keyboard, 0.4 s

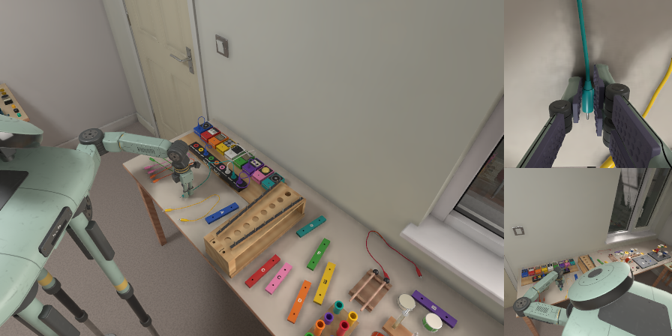R -303 1090 965, 0 100 0, 64 0 -76, 11. Base. Camera 1108, -1 70 72, 100 1 0

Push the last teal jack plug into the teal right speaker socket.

> d5 r31 i1 l1 x4
